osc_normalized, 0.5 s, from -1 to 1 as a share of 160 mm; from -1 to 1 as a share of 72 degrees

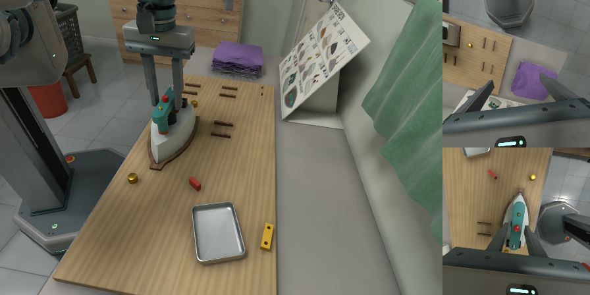R 425 -381 132, 0 0 -100, -90 43 0, 46. L 660 -14 263, 0 0 -100, 0 100 0, 128. Base. Camera 394 -882 448, 24 69 -68, 96 -28 6

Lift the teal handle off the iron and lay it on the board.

[0.001, 0.000, -0.009, -0.002, 0.004, 0.000, 0.91, 0.000, 0.000, 0.000, 0.000, 0.000, 0.000, -1.00, 0.000, 0.000, 0.000]
